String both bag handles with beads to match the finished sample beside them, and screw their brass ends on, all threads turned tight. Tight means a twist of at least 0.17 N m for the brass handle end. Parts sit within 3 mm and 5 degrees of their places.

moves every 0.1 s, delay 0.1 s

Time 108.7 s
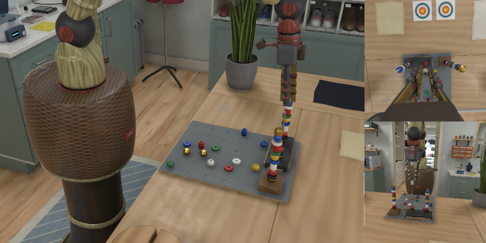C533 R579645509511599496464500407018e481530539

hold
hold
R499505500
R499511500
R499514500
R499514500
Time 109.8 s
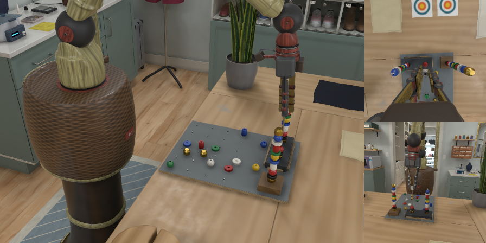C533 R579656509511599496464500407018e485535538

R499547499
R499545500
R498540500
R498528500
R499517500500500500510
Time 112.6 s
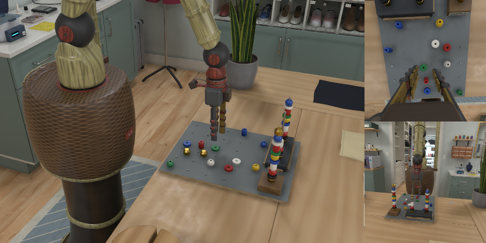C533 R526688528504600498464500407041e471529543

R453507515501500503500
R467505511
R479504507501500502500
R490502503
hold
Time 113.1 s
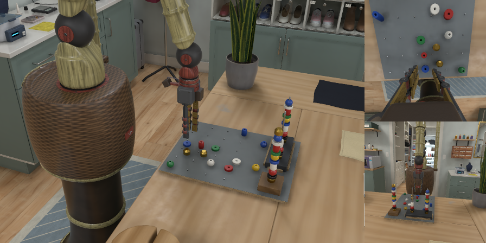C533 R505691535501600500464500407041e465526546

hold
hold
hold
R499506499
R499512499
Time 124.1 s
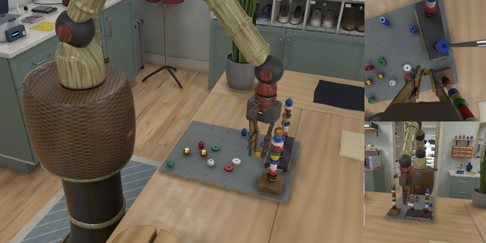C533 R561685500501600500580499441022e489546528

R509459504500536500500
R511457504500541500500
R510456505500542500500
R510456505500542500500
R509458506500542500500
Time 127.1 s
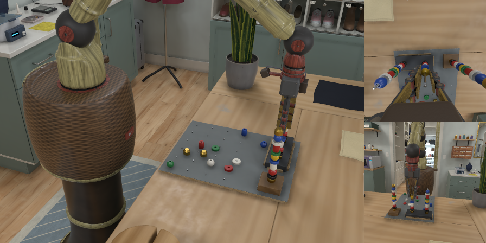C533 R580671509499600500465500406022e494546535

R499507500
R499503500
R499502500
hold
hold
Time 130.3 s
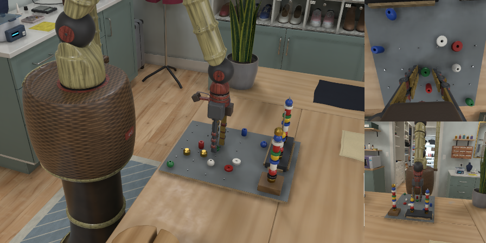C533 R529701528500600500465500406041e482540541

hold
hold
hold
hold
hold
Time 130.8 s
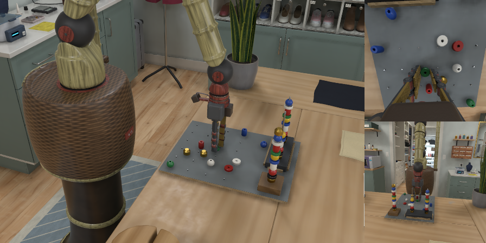C533 R529702528500600500465500406028e482541541

R498501500500500500496
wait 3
R499495500500500501490
R499486499
R501470499
R504458497
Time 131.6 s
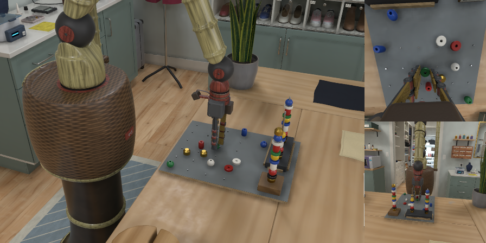C533 R529698528500600500465500406027e481539541

R518450493
R531450488
R543450484
R546452482
R547452481
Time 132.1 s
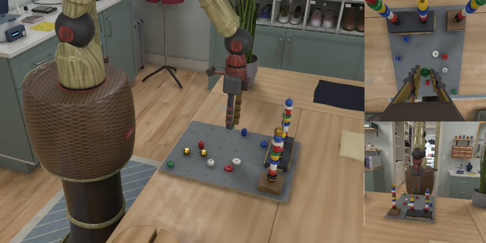C533 R543673523499600500465500406027e474529542

R547452481
R548452481
R547456482
R546467482
R543480483
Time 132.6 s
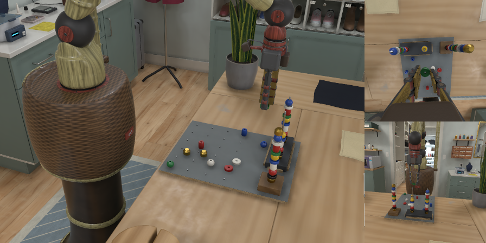C533 R567649514499600500465500406027e479529540

R533493487
R520499492
R508501497
hold
hold
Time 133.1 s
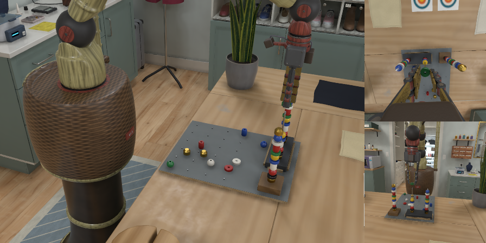C533 R580645509499600500465500406027e487536537

R498500499500500499500
R499501499
hold
hold
hold
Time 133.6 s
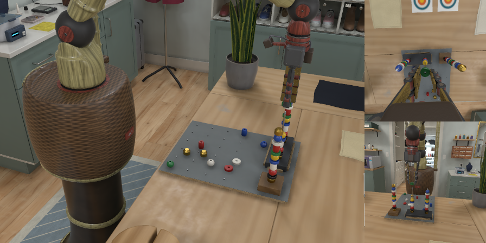C533 R580645509500600500465500406027e487536537

R499506500
R499512500
R499516500
R499515500
R499518500
R498524500
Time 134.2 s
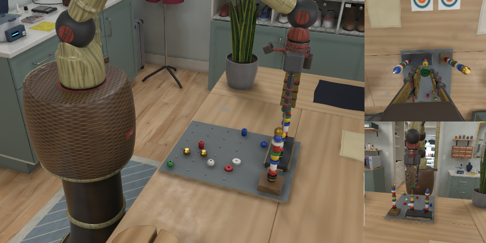C533 R580650509500600500465500406027e489538536

R498534499
R499539499
R499533500
R499522500500500500510
R499510500
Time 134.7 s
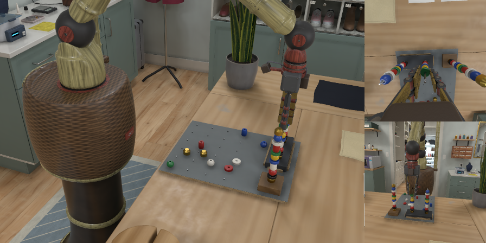C533 R580667509500600500465500406027e493545535

hold
hold
hold
hold
hold
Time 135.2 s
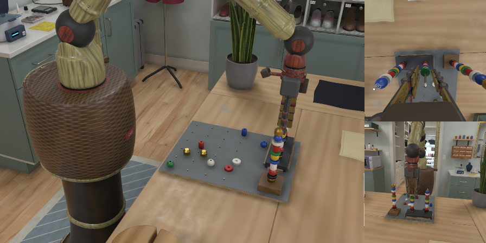C533 R580669509500600500465500406037e494546535

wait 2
R492500502
R484500505
R469500510
R457502515500500500495
R445511518
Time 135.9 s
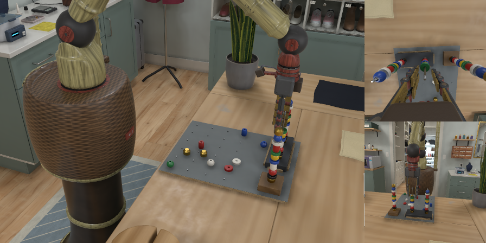C533 R574669511500600500465500406037e491542536

R439520520
R437525520
R438525520
R437526520
R437525520
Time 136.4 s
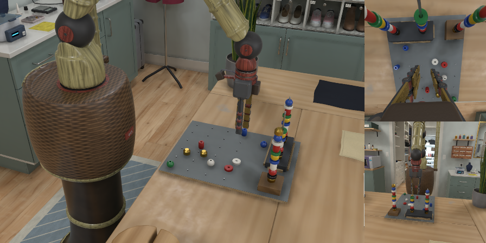C533 R545678521501600500465500406032e477532541

R444522518
R452519515
R466514510
R478509506
R490504503
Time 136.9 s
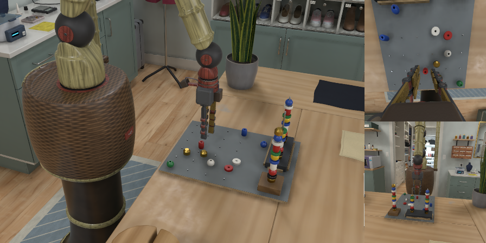C533 R519689530500600500465500406032e470529543

hold
hold
hold
R499505500
R499511500
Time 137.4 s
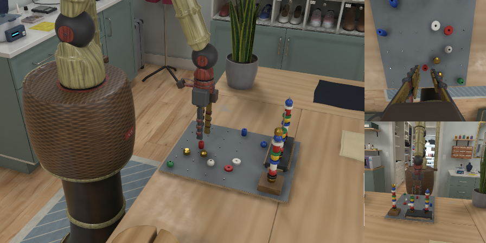C533 R517690531500600500465500406032e470529544

R499521500
R499526500
R499523500
R499514500500500499484
R499507499
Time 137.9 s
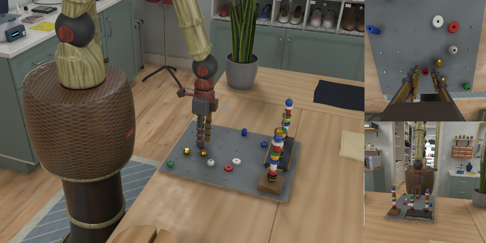C533 R517699531499600500465500406032e476536542

hold
hold
hold
R499501500
hold
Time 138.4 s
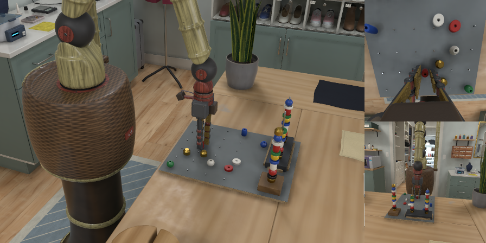C533 R517701531500600500465500406021e476537542

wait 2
R499501500500500500496
R499500500500500500490
R499495500
R499486500
R501472499
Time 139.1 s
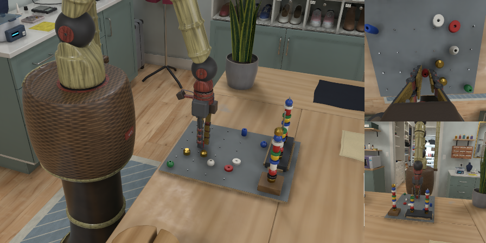C533 R517699531500600500465500406018e476536542

R504461498
R516456494
R529457490
R542459485
R549461483
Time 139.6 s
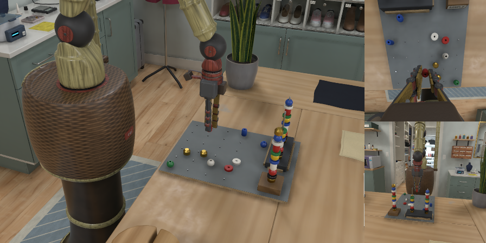C533 R525679528500600500465500406018e467526544

R551461482
R551460482
R551460482
R551460482
R551462482
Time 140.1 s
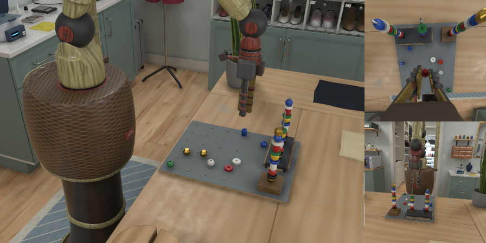C533 R552658519500600500465500406018e472525542

R551464482
R548474483
R542485485
R530496489
R519500493
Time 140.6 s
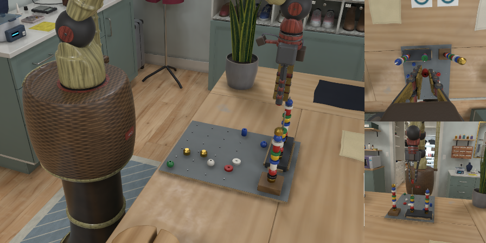C533 R576644510499600500465500406018e484532538

R508501497
hold
hold
hold
hold
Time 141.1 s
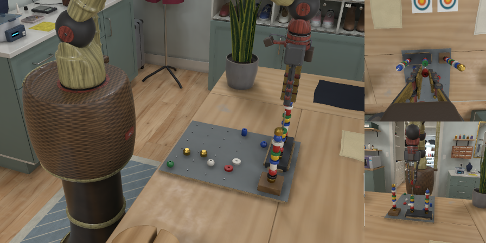C533 R580644509500600500465500406018e487535537

hold
hold
R498506500
R499511500
R499515500
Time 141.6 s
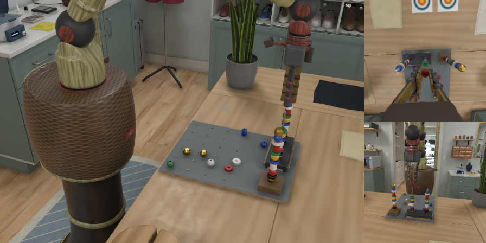C533 R580646509500600500465500406018e487536537

R499515500
R498517500
R498520500
R499529500
R499535499
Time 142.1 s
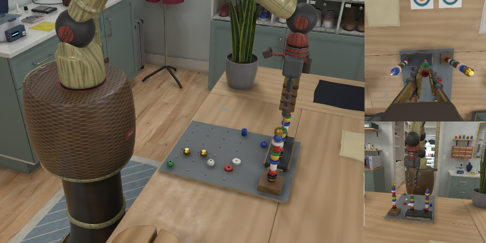C533 R580655509500600500465500406018e490539536

R499530499
R499520500500500499510
R499509500
Re506501498
hold
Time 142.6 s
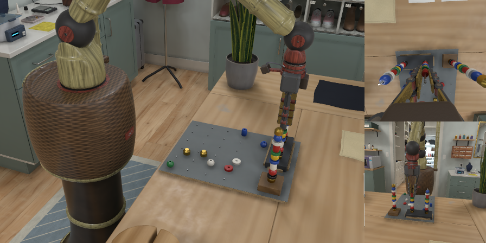C533 R580666509500600500465500406020e493544535

R499500500
hold
hold
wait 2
R493500502500500500513
R485500504
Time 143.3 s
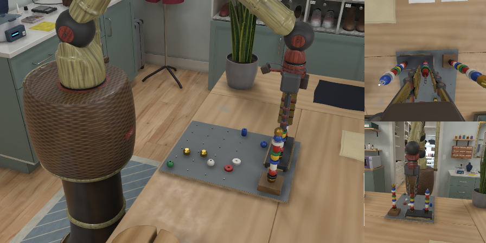C533 R580666509500600500465500406028e493544535

R474500507500499500500
R466503509500498500500
R462514505500493500500
R463527500500488500500
R461538495500483500500
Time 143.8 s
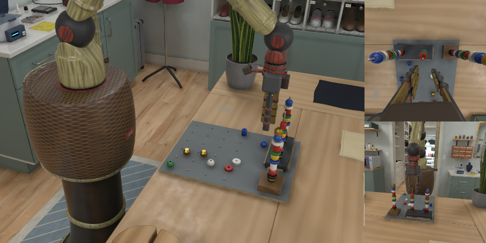C533 R566669512501600500471500404040e486537537

R459543493500481501500
R461540493500482501500
R468533495500485500500
R478521497500490500500
R486513498500494500500
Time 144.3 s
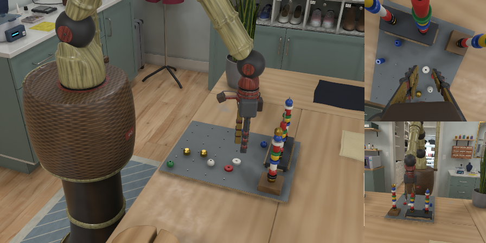C533 R548688509500600500500500400041e484540533

R493506499
hold
hold
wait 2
R500505500
R500512500
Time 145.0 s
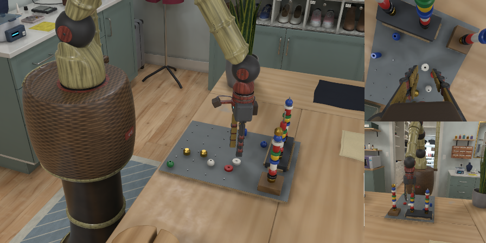C533 R546690509500600500504500400041e484541532

R499521500
R498525499
R498522499
R499515500500500499484
R499508501
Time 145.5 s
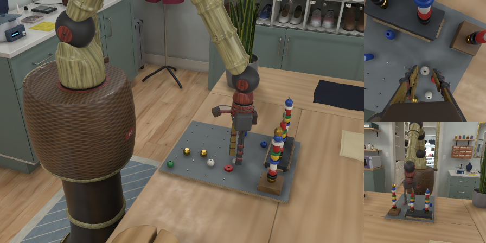C533 R546700509500600500504500400041e488547530

hold
hold
hold
R499501499
hold
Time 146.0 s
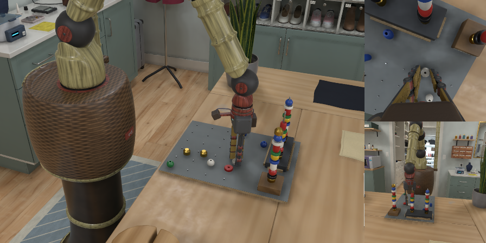C533 R546701509500600500504500400028e489548530

hold
R498501500500500500496
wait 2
R499494500500500500490
R499485500
R501469499
R503456500500502500500
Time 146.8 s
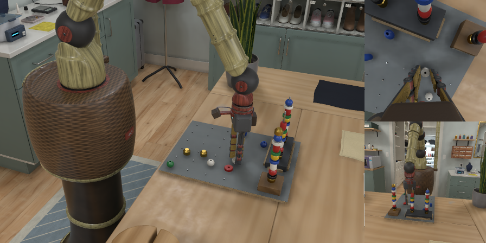C533 R546699509500600500504500400027e488546531

R514444500500507500500
R524439500500512501500
R532437500500515501500
R535438500500516501500
R536440500500517500500
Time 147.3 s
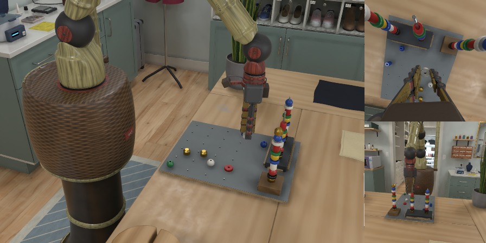C533 R554671509500600500489500401027e480533535

R536444500500516500500
R538456500501513500500
R539472500501509500500
R533489500
R523497500
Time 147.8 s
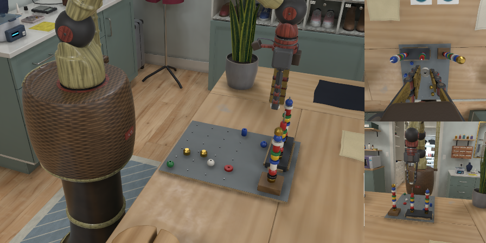C533 R573646509499600500466500406027e484532537

R510500500
hold
hold
hold
hold
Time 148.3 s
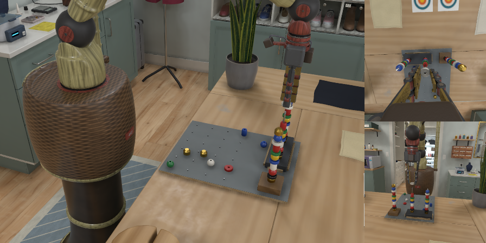C533 R580645509500600500465500406027e487535537

hold
hold
R499506499
R499512499
R499516500
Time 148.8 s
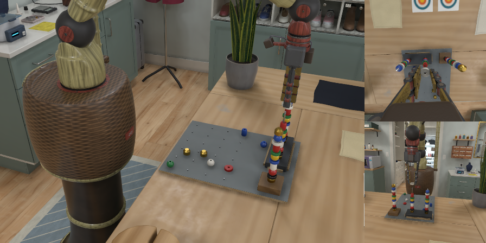C533 R580646509500600500465500406027e488536536

R500516500
R499519500
R499522500
R499521500
R499518499499500499510
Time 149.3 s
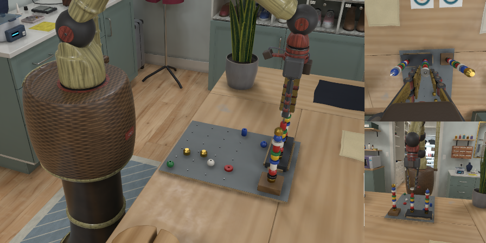C533 R580655509500600500465500406027e491540536

R499511500
R499505500500500500500
hold
hold
hold
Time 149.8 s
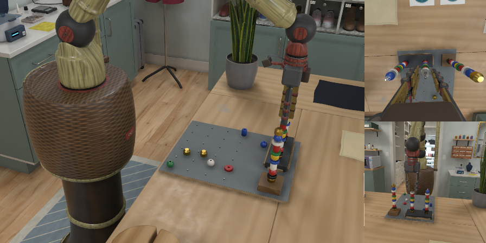C533 R580660509500600500465500406037e492542535

hold
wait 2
R493500502
R485499505
R476500510
R472504514500499500495
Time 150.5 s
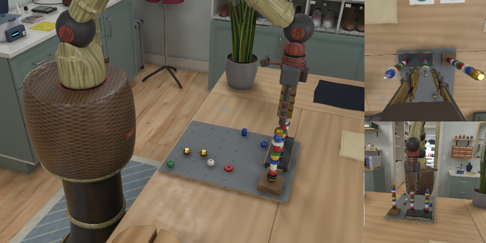C533 R578660510500600500465500406037e490540536

R478516519500495500500
R490529522500491500500
R498545528500488500500
R501552532500486500500
R500549531500487500500
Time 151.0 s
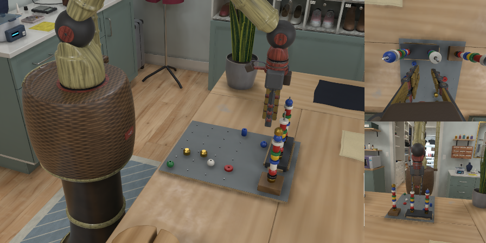C533 R570671520500600500475500403032e489539540

R500540527500488499500
R499528518501492499500
R498518511501495499500
R499508504
hold
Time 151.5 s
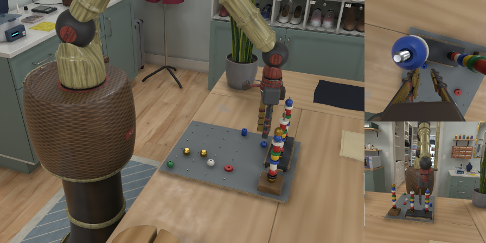C533 R571689532500600500493500400032e496549545

hold
hold
R499505499
R499511500
R499521500
R500525500
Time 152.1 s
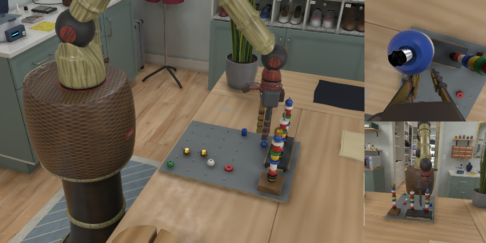C533 R571692532500600500493500400032e497550545

R499523499
R499514499500499500488
R498507500
R498503500
hold
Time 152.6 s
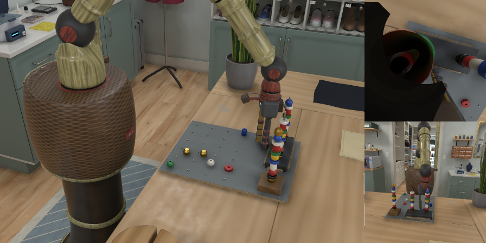C533 R571701532499600500494500400032e501556544

hold
hold
hold
R499500500500500499495
hold
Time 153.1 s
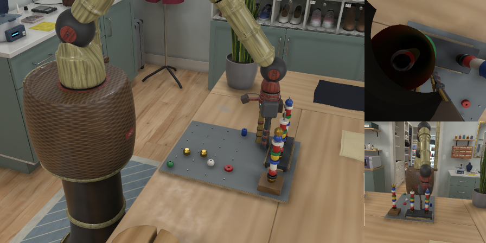C533 R571701532500600500494500400023e501556544

hold
R499500499
R499499499500500500490
R499494499
R499486499
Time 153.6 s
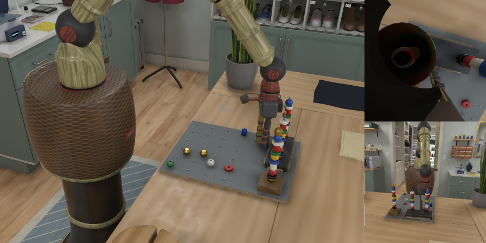C533 R571701532500600500494500400023e500556544

R499471499500501500500
R499458498500502501500
R501445492500505500500
R503439486500508501500
R505435481500511501500
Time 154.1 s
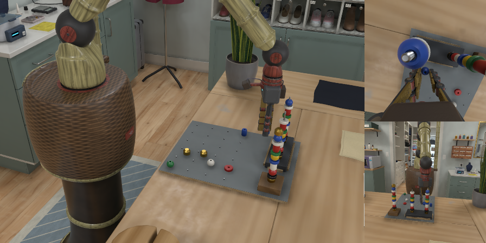C533 R572685531501600500491500400023e494546545

R506436478500513501500
R506438477500513500500
R506443476500512500500
R507457472500510500500
R509473468500507501500
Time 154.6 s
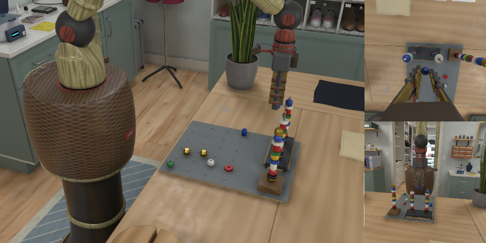C533 R575652521501600500471500404023e485533542

R508489472
R506497480500501500500
R502501490
hold
hold
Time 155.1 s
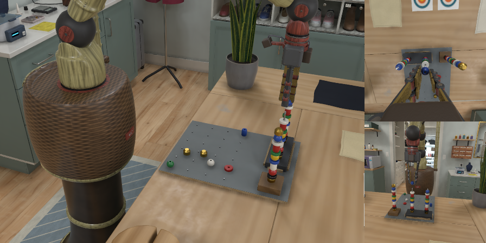C533 R579645509500600500464500407023e486535537

hold
hold
hold
hold
hold
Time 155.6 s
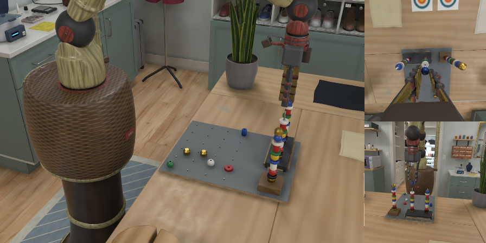C533 R579645509500600500465500406023e486535537

R498505500
R498511500
R499515500
R499514499
R499515499
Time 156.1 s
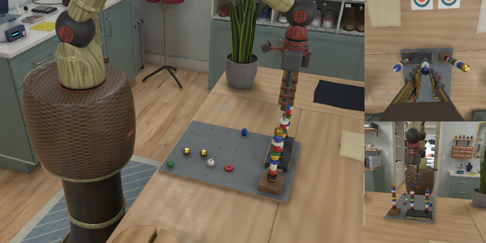C533 R579649509500600500465500406023e487536537

R498517500
R498517500
R498514500500500500510
R499509500500500500509
hold
